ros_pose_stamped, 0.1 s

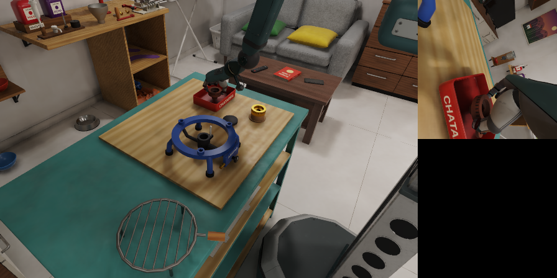R 667 64 61, 28 -30 -91, 84 54 8, 33, tips 16 14 125, 16 78 125, 6 45 62. Camera 9 757 605, 54 -54 -65, -70 -71 2
pose: {position: {x: 0.6670, y: 0.0640, z: 0.0606}, orientation: {x: 0.473, y: 0.855, z: -0.067, w: 0.202}}
gripper: {position: 0.0330}
thumb: {thumb_x: 0.0156, thumb_y: 0.0137, thumb_z: 0.1246}
index: {index_x: 0.0159, index_y: 0.0780, index_z: 0.1255}
middle: {middle_x: 0.0064, middle_y: 0.0454, middle_z: 0.0624}

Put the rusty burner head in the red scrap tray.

pose: {position: {x: 0.6663, y: 0.0644, z: 0.0543}, orientation: {x: 0.473, y: 0.855, z: -0.066, w: 0.202}}
gripper: {position: 0.0192}
thumb: {thumb_x: 0.0156, thumb_y: 0.0157, thumb_z: 0.1246}
index: {index_x: 0.0159, index_y: 0.0760, index_z: 0.1255}
middle: {middle_x: 0.0064, middle_y: 0.0455, middle_z: 0.0623}
